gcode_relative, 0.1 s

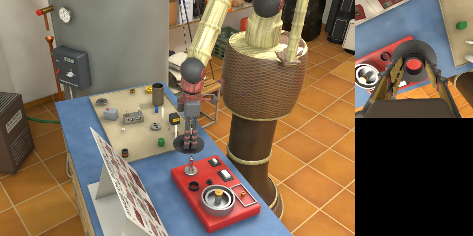R 465 498 188, 0 -1 -100, -7 -100 1, 53. Base. Camera 685 1513 997, -14 -81 -57, -99 15 2

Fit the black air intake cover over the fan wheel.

G91 G1 X-7.4 Y21.5 Z-0.5 A0.0 B0.0 C0.0 S43.7
